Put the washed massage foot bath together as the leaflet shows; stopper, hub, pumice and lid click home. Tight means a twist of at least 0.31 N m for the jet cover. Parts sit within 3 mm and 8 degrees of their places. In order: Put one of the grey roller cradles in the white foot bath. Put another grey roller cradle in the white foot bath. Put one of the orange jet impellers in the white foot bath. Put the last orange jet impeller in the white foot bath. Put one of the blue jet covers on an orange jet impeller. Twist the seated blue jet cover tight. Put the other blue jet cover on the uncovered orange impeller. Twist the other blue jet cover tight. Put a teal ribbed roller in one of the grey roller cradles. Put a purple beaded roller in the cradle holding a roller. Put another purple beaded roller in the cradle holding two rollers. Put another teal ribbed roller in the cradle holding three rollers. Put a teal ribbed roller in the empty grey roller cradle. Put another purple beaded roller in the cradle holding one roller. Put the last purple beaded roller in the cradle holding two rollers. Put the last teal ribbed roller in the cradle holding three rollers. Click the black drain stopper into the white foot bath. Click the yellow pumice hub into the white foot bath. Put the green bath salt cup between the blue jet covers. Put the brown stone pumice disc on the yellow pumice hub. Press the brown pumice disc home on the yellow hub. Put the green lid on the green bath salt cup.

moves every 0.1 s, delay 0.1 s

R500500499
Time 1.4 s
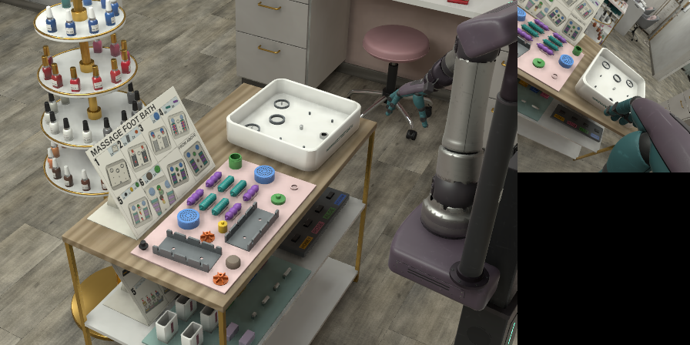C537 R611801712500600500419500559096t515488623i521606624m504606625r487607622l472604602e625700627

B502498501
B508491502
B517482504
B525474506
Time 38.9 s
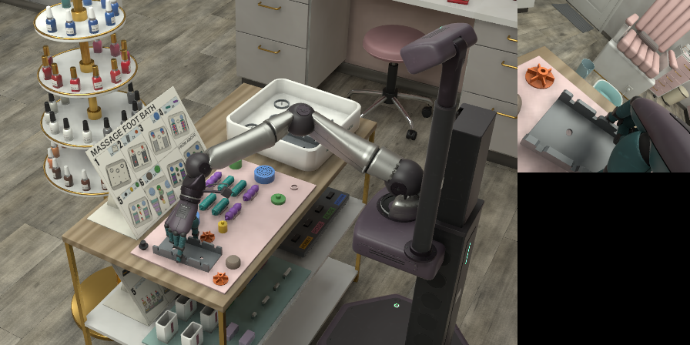C537 R452864639500600500456500410055t515499625i515594627m506544571r490540564l479539557e534805715

R510464516500512500500t500523501i500486502m500500497r500500497l501501498
R517463527500518500500m500500497r500500497l500501498
R523468537500523500500
R526474543500525500500t501525501m500500497r500501497l500500498e545455527
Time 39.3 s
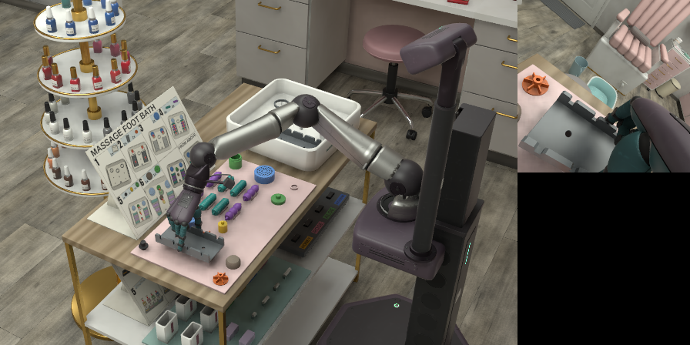C537 R454855643500600500447500415055t515498625i515592627m506544568r490540560l479540554e539797718

R528480546500526500500
R529484548500526500500m500500497l500501498
R530487549500526500500t502523500m500501498r499501498
R530489550500526499500
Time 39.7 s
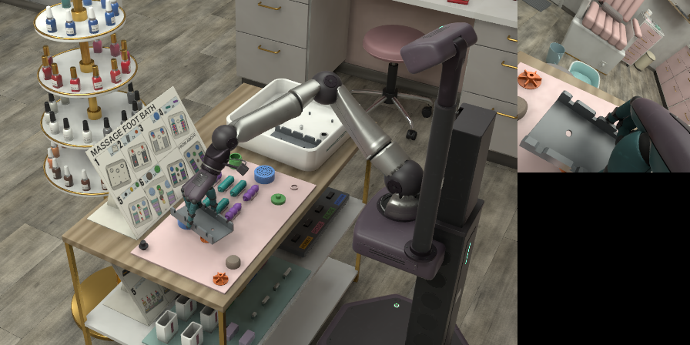C537 R462848657500600500426500433055t514499625i515593627m506544565r491541558l479541552e554782726

R530490550500526499500
R530491550500526499500t501523501m500500499r500502499e552463496
R530492550500526500500
R530493550500526500500
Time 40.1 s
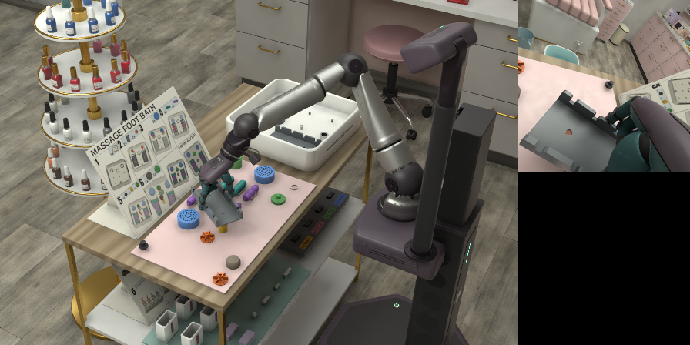C537 R472845673500600500410500457055t515499625i515593627m506545563r490542556l478541551e572768726

R530494550500526500500
R531494550500525500500
R531495550500525500500
R530495550500526500500e538478472
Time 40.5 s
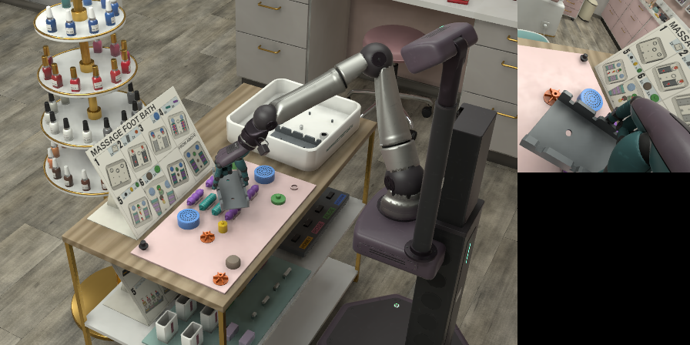C537 R482843688500600500401500485055t515499625i515593627m506545562r490543556l478541551e587758720

R530495550501526499500
R530496550501526499500
R530496550501526499500
R530496550500526500500
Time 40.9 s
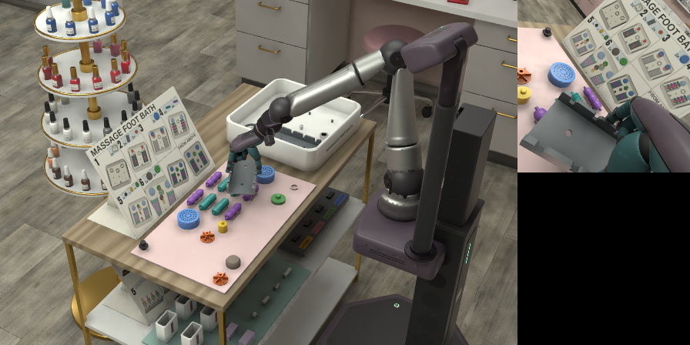C537 R490842702500600500400500510055t515499625i515593627m506545562r490543556l478541551e599751710

R530496550500526500500
R531497550500526500500
R531497550500526500500
R531497550500526500500
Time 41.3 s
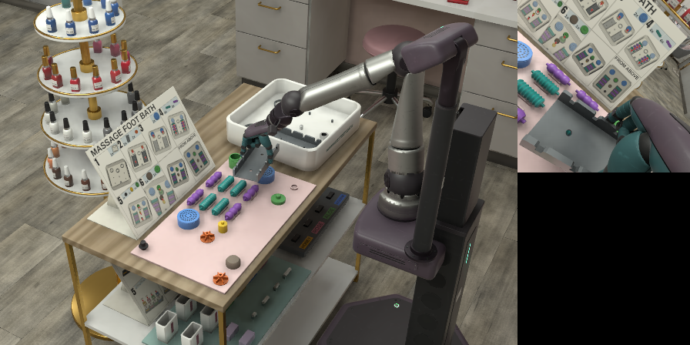C537 R501841720500600500409500541055t515499625i515593627m506545562r490543556l478541551e605747699

R530498550501526500500e505496484
R530498550501526499500
R530498550501526499500
R530498550500526500500
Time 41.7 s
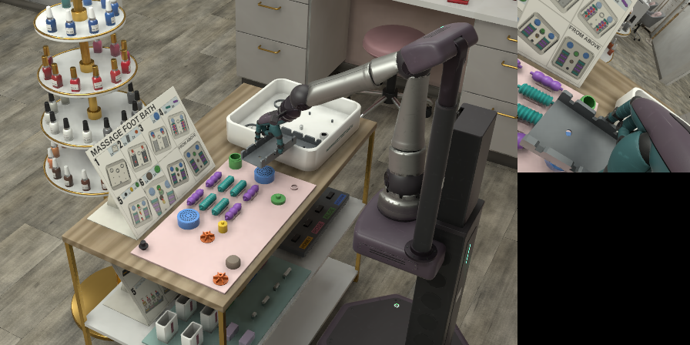C537 R511841736500600500424500565055t515499625i515593627m506545562r490543556l478541551e607746693

R530498550501526500500
R530498550501526500500
R531499550501526500500
R530499550500526500500
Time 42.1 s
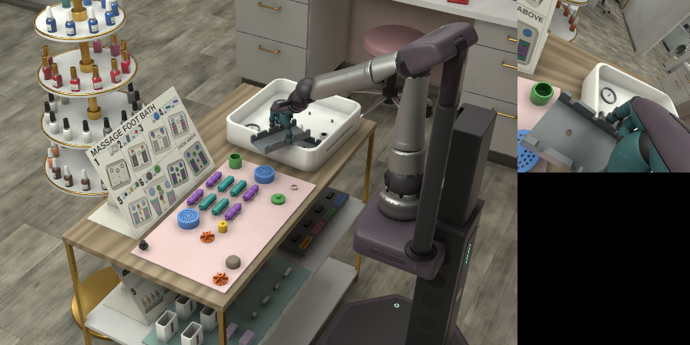C537 R520840749500600500443500582055t515499625i515593627m506545562r490543556l478541551e606745692

R530499550500526500500
R530499550500526499500e497505520
R530499550501526499500e497506522
R531499550501526500500
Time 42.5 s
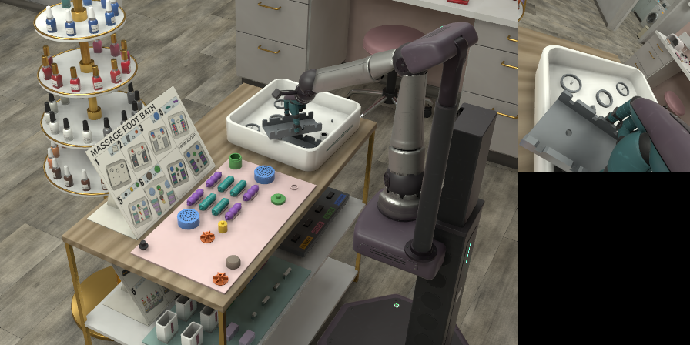C537 R530840765500600499469501595055t515499625i515593627m506545562r490543556l478541551e605746697

R531500550501526500500
R531500550500526500500
R530502550500526500500
R530504549500526500500
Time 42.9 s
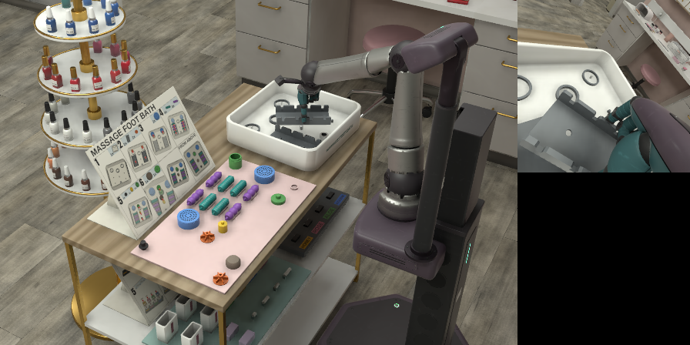C537 R541840783500600500501500600055t515499625i515593627m506545562r490543556l478541551e604749704

R529508548501526499500e491514533
R529511547501526499500
R527518545501526499500
R524525540501525500500
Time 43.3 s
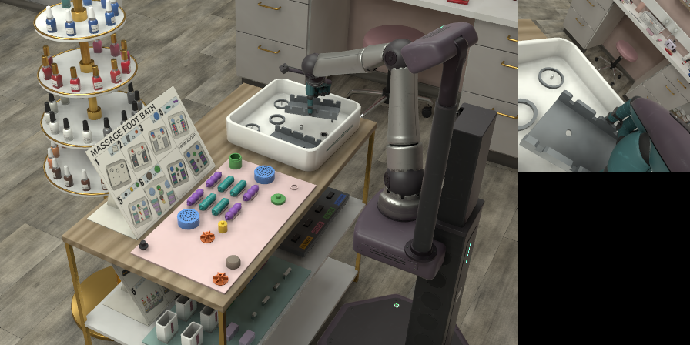C537 R550842799500600499529500596055t515499625i515593627m506545562r490543556l478541551e601753714

R518529529501520500500
R512529518501515500500
R507520508500509500500
R502511502500505500500
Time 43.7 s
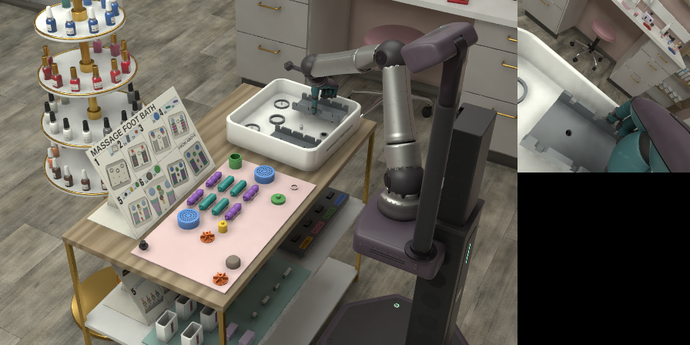C537 R557851809500600500551500586055t515499625i515593627m506545562r490543556l478541551e597759725

hold
hold
hold
hold
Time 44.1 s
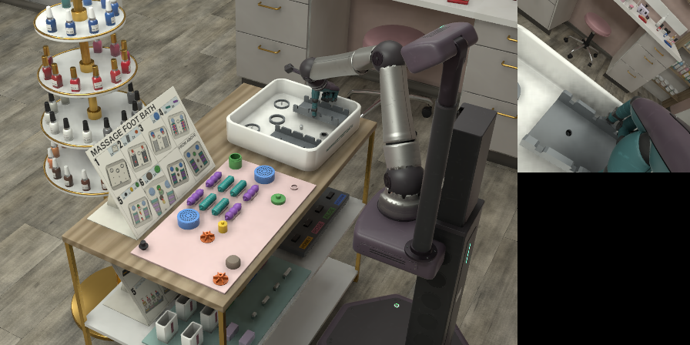C537 R557854810500600500555500583055t515499625i515593627m506545562r490543556l478541551e596760726

hold
hold
R500499498
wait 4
R501500500
R502501501501500500500
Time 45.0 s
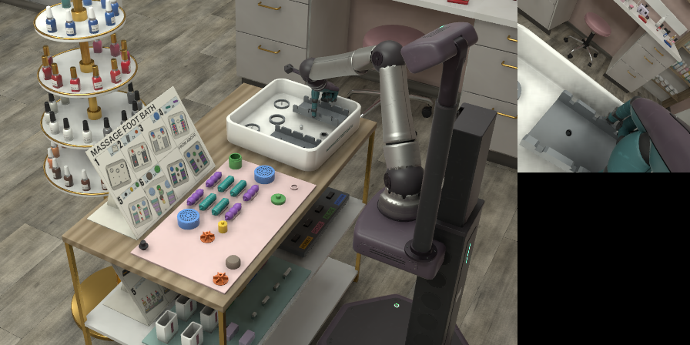C537 R557854810500600500555500583055t515499625i515593627m506545562r490543556l478541551e596760726

R502503501
R502504500501500499500
R501505500
R501506499
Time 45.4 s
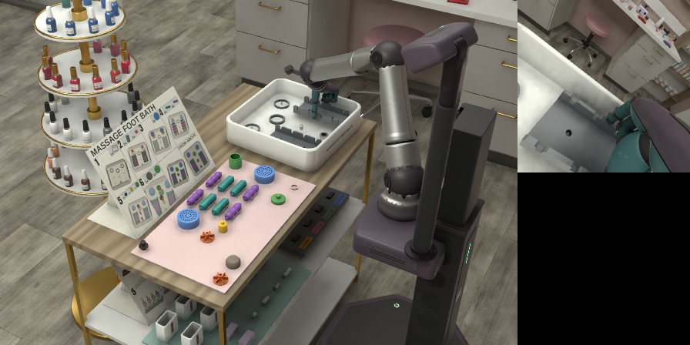C537 R558855810501600500555499583055t515499625i515593627m506545562r490543556l478541551e596761727

R501506499
R501506499
R501506499e502503505
R501506499e502503505
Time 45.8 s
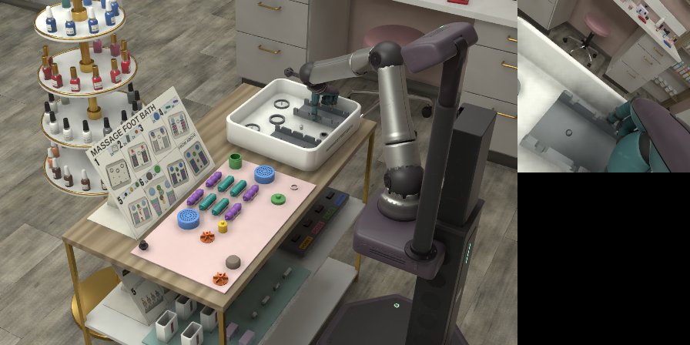C537 R558857810501600501555499583055t515499625i515593627m506545562r490543556l478541551e595761727

R501505500
hold
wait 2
R500500499t501512501i500493501
R500499499t501500500i500501500
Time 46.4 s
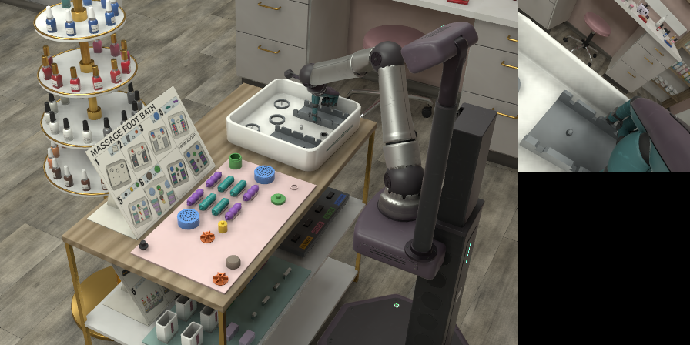C537 R558859810501600501555499583055t515499625i515593627m506545562r490543556l478541551e595762729

Rt500498500i500502499
R500498499t500496500i500503499
R501497499
hold
R500497499
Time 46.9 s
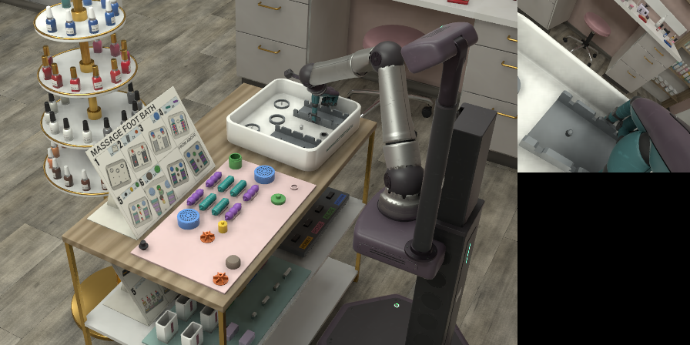C537 R558859810501600501555499583060t515494625i515594627m506545562r490543556l478541551e595762729

R500496499i500504499
R500491499
R500485499i500504499
R501476499t500497499i500504499m500500502r500499501l500499501
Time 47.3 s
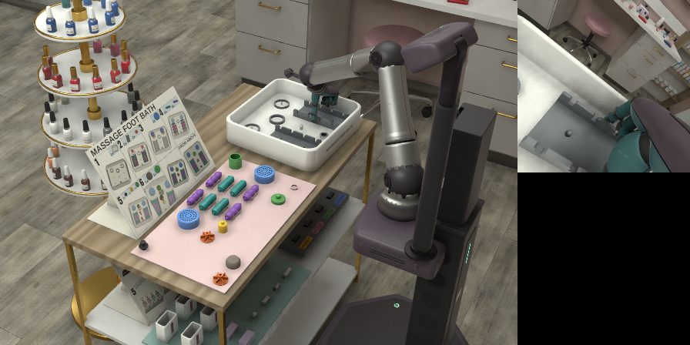C537 R558857810501600501555499583061t515494625i515595627m506545562r490543556l478541551e596762728

R501470499t500496499i500506499m500499506r500499502l500499504
R501469499t500496499i500507498m500498507r500498506l500499503
R501475499i500506498m500499507r500499504l501499506
R501483500m500500506r500497504
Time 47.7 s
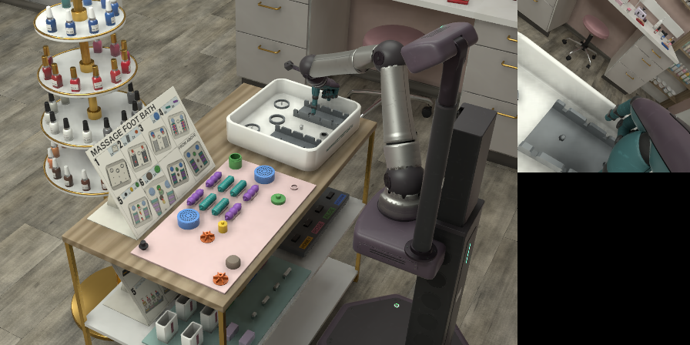C537 R558849810501600501555499583067t515490624i515600625m506543568r490542559l478540554e597759725

Rr500498503l501499504
Ri500501500r500499503
hold
Rr500501502
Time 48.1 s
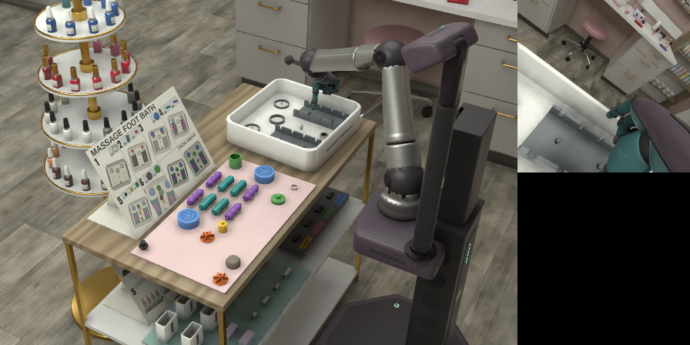C537 R558845810501600501555499583070t515489623i515605624m506543574r490539564l479539559e597758724

hold
R500499497t500509501i500495501
R494497487500498500500t500511501i500488501
R486494474500496500500t500513501i500486501
R477493458500494501500t500511500i500488500e501488479
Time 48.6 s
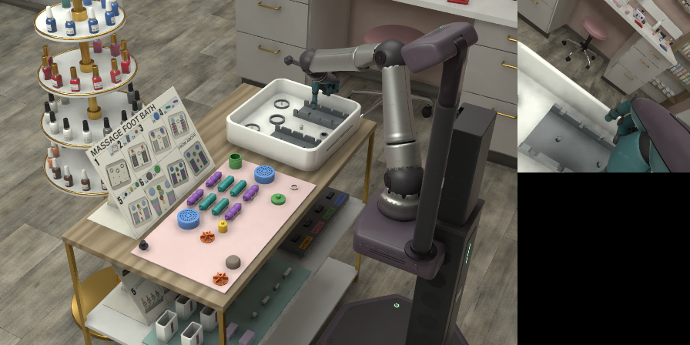C537 R557845809501600501554499584055t515499625i515595625m506543574r490540566l479539560e597758723

R470494445500493501500t500510500i500488500e500487475
R466497438500492500500t500510500i500489500e499487473
R465498434500491500500t500510500i500488500e497488473
R464499434500490500500t500510500i500488500e496489475
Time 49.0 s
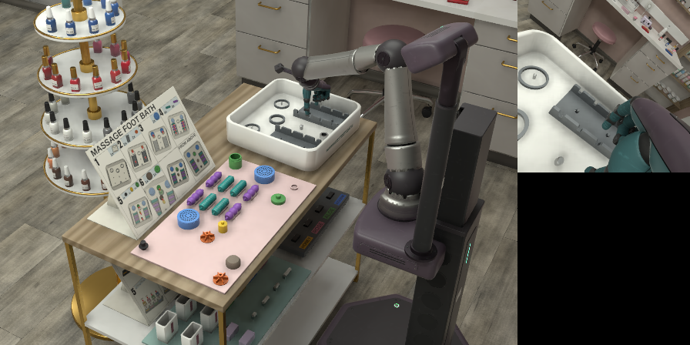C537 R547844792501600501548499588035t515512625i515579626m506543574r490540566l479539560e597754716

R464499433500490500500t500509500i500495500e496491477
R464499434499491500500t500501500i500498500
R464500433499491500500t501504499i501492499l500500499
R464500433499491500500t500504500i500497500l500501500
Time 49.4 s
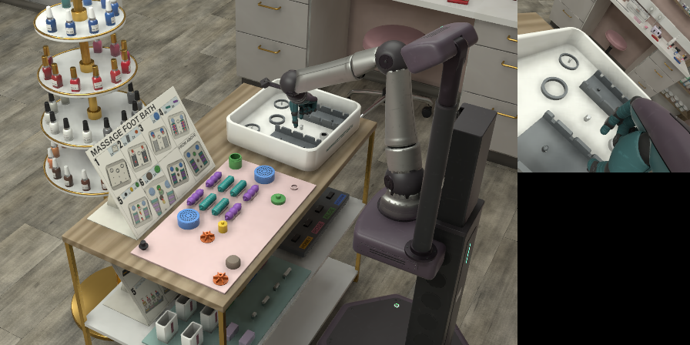C537 R534843772500600501538499592023t515520625i515572626m506543574r490540566l479539560e595751708

R465500433499490500500t500508499i500493499l500500499
R464500434500490500500t499502500i499502500l500500501e489499492
R465500434500491500500e487501495
R464500434500491500500t500499500
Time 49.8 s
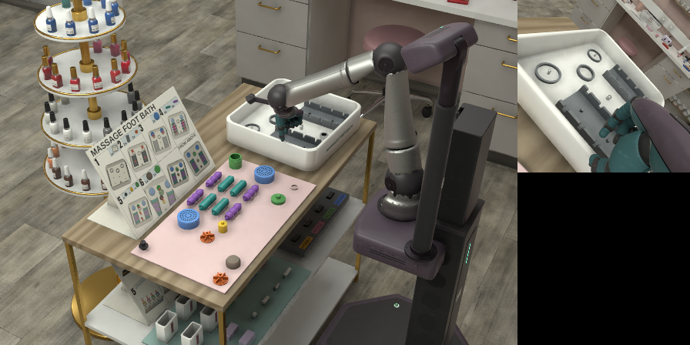C537 R523844753501600501529499596014t515526624i515566625m506543574r490540566l479539559e592750703

R464501434499491500500
R464501434499490500500
R465501434499490500500
R465502434499490500500e470510499
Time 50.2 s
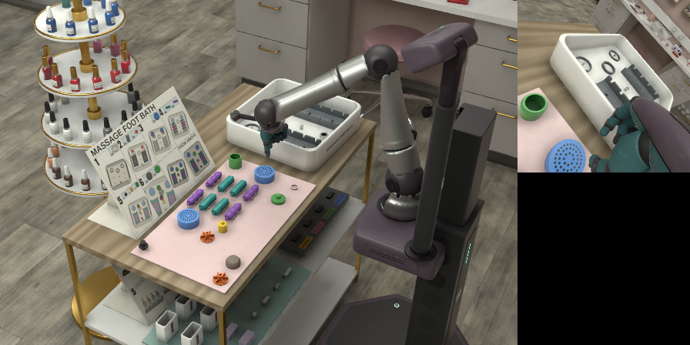C537 R511844733501600501519499598016t515525624i515569625m506543574r490540566l479539560e586751702

R464502434499491501500e467512499
R464503434499491501500e463514498
R464503434500491501500e461516494
R465503434500490500500e459518490
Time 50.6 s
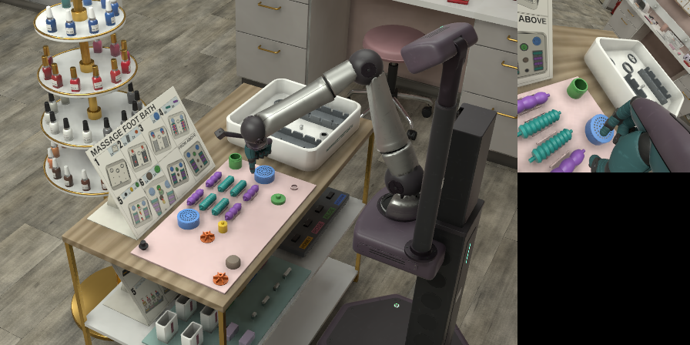C537 R497845709500600500508499600016t515525624i515569625m506543574r490540566l479539560e576754702

R465504434500490500500e458520486
R465505434499490500500e457522483
R465506434499491500500e457524479
R465507435499491501500e458526475
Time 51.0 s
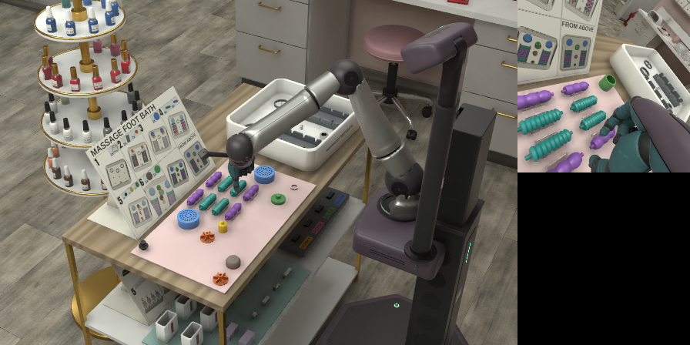C537 R484846688501600501497500600016t515525624i515569625m506543574r490540566l479539560e562760698

R465509435500491501500e459528471
R466512436500491501500e460531468
R467516439500491500500
R473519450500492500500
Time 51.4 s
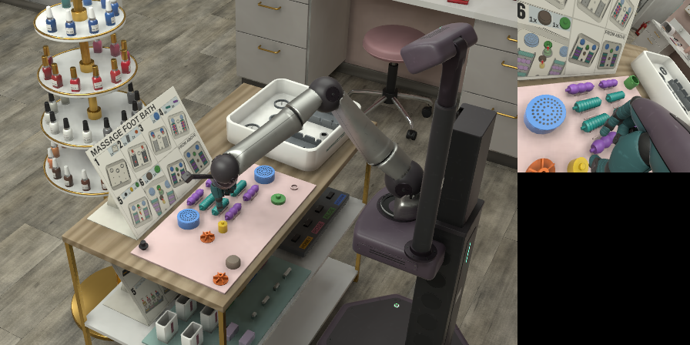C537 R472849668500600500487500599016t515525624i515569625m506543574r490540566l479539560e549769690

R481520464499494501500
R490515479499496501500
hold
hold
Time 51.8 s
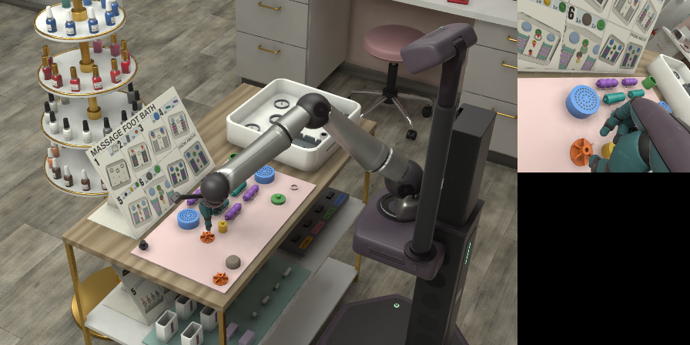C537 R465855657500600500481500598016t515525624i515569625m506543574r490540566l479539560e540777682

hold
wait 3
R502499501
R502499502
hold
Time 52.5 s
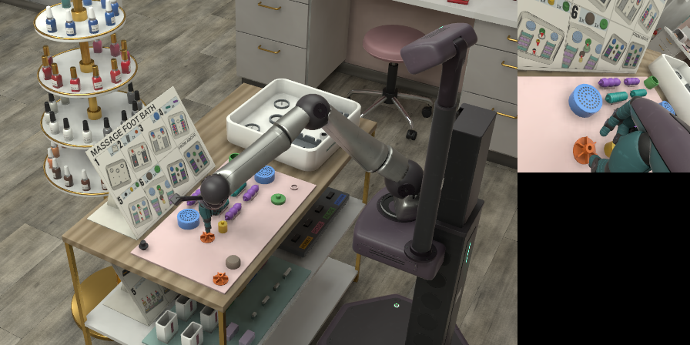C537 R465856656500600500480500598016t515525624i515569625m506543574r490540566l479539560e540777682

hold
hold
R501506500
R501513500
R501520501
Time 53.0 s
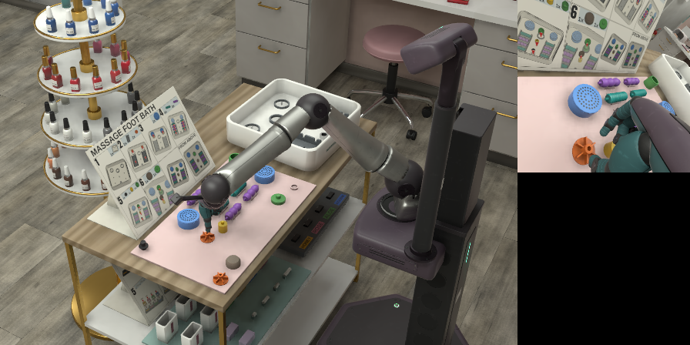C537 R465856656500600500480500598016t515525624i515569625m506543574r490540566l479539560e540777682

R501522501
R501520501e492510501
R502517501
hold
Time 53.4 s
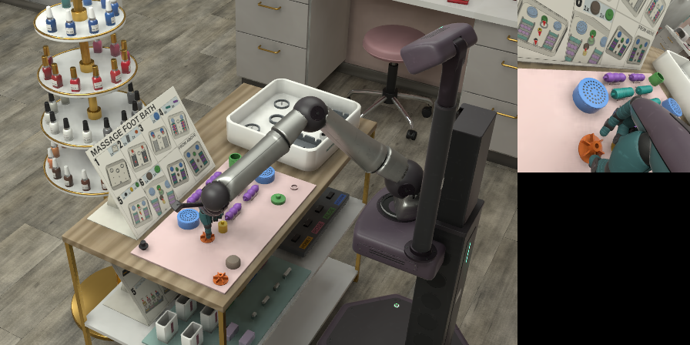C537 R465863656500600500480500598016t515525624i515569625m506543574r490540566l479539560e538780682

R502505500
R501501500
hold
hold
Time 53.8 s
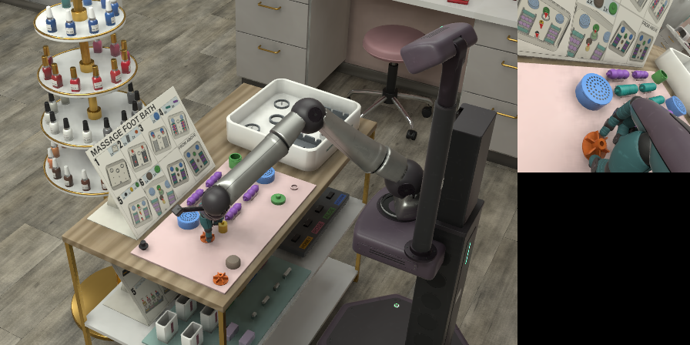C537 R465866656500600500480500598016t515525624i515569625m506543574r490540566l479539560e537781682

hold
Rt500505500i500496500
hold
Ri500495500
Rt500504500i500495500
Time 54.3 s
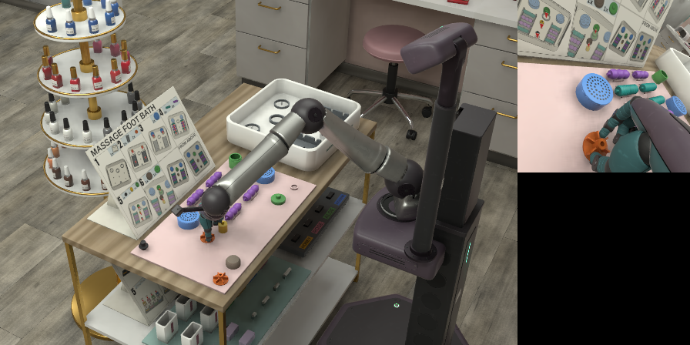C537 R465866657500600500480500598011t515529624i515566625m506543574r490540566l479539560e537781682

Ri500495500
Rt500503500i500495500
Rt500504500i500499500
Ri501496499l500500499
Rt501507498i502491497m500500498r500500498l500500498
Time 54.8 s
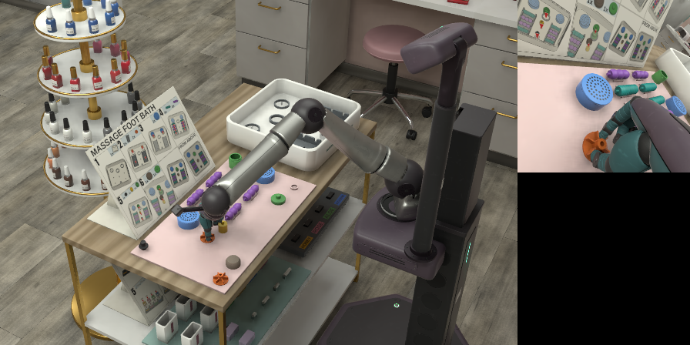C537 R465866657500600500480500598006t515532625i515562626m506543574r490540566l479539560e537781682

Rt501510496i502488496m500500497r500500497l501500497
R501497501t501510496m500500497r500500497
R502485502t501511497i501489497m500500497r500500497l501501497
R503471506m500500497r500500497
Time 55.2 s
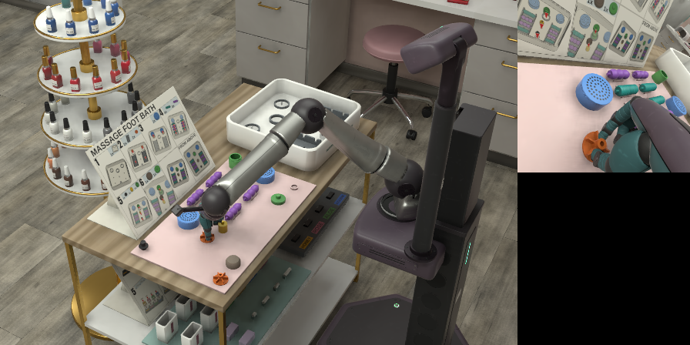C537 R465866657500600500480500598004t515533624i516560625m506544571r490540563l479539557e537781682

R505460520m500500497r500500497l500500498
R508455536500499500500t501512497m500500497r500500497l500500498e524474523
R511460552e530471532
R514466562500498500500m500500497r500501498l500501498e533472535
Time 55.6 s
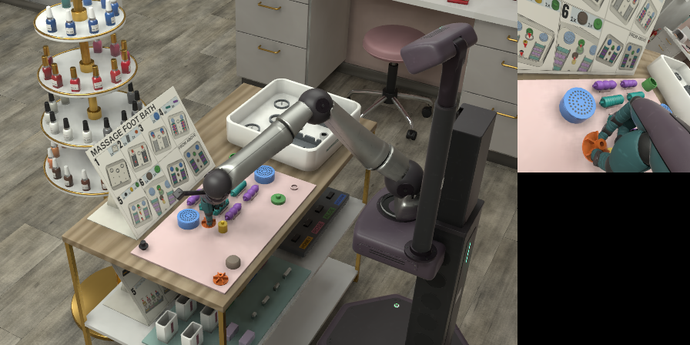C537 R467854663500600500480500598003t515533624i516559625m506544567r490540559l479540554e542775685

R515474568e535474535
R516480571i502489496m500500497r499501498l500501498e536476533
R516484572500499500500e536479531
R516487573e535482528
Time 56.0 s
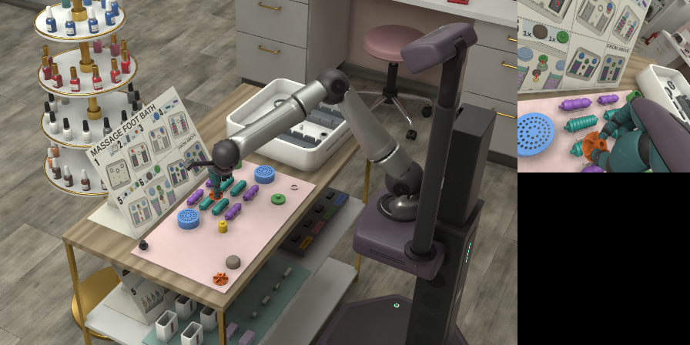C537 R471846685500600500478500598003t515533624i516559625m506544564r490541557l478541552e553766696

R516489573501499500500m500501499r500502499l500501499e534485526
R516491574501499500500e533487524
R516493574e532489522
R517494574500499500500e530491521
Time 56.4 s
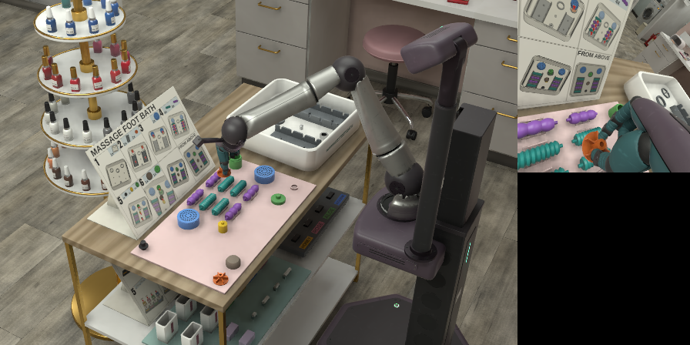C537 R477843708500600500477500597004t515533624i516559625m507545563r490543556l478542551e564761705

R517495574500498500500e528494520
R517495574e526496519
R516496574e523498519
R516497574500499500500e520500519
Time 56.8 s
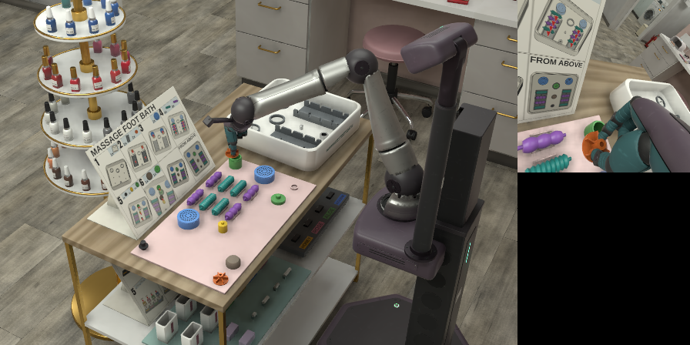C537 R482841731500600500475500597004t515533624i516559625m507545563r490543556l478542551e574759711

R516498574e518502520
R517498574501499500500e516505522
R517499574501499501500
R517499574501498501500
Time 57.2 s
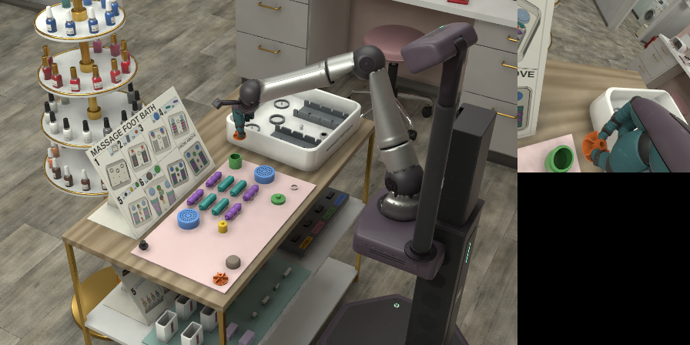C537 R487841752501600500475501597004t515533624i516559625m507545563r490543556l478542551e580759717

R516501573
R516506572
R515517567500499500500e505520531
R513528559500499500500t502512496i501490497
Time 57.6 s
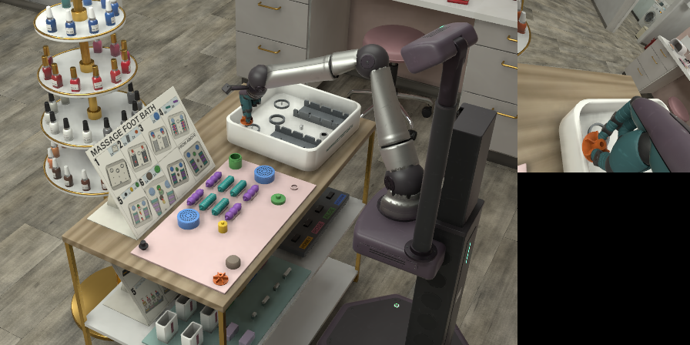C537 R493842778500600500473500596004t515533624i516559625m507545563r490543556l478542551e584762724

R510535542
R506535524
R503525510t501511497i502488496
hold
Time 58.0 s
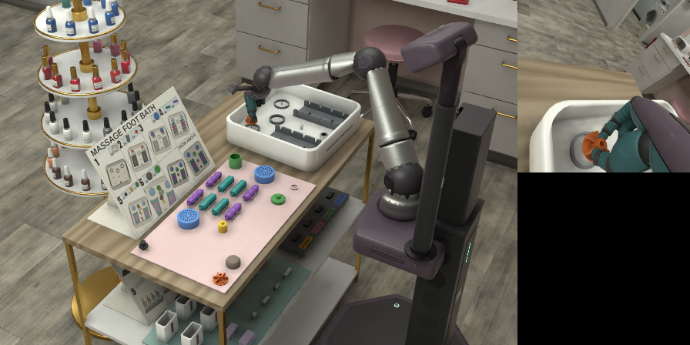C537 R496852791500600500472500596003t515534624i516560626m507545563r490543556l478542551e584769733

hold
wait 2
R501499500
R501499500500499500500
R501500500
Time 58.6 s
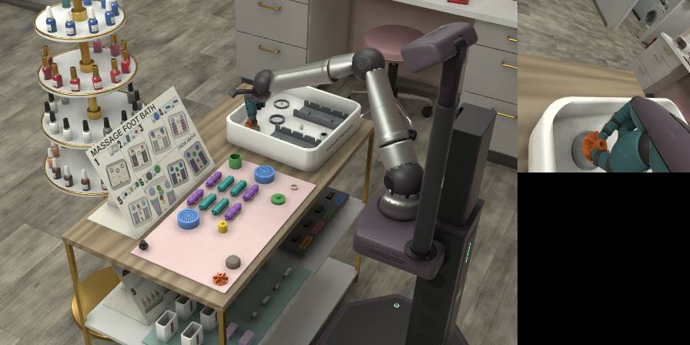C537 R496855792500600500472500596004t515533624i516559625m507545563r490543556l478542551e583770734

R501501500498499500500
R501503500497500500500
R501504500
R501505500
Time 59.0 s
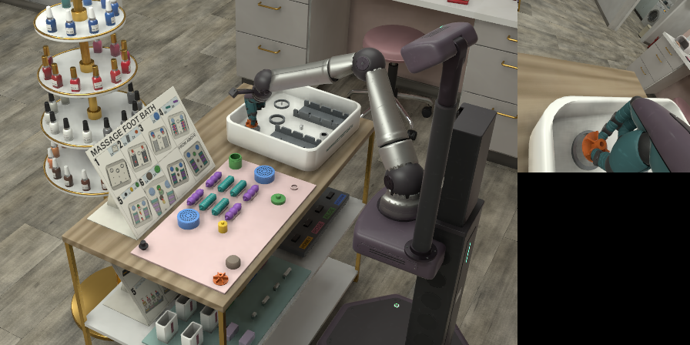C537 R497855792500600499471502596004t515533624i516559625m507545563r490543556l478542551e583770735

R501506499
R501506499
R501506499
R500506500
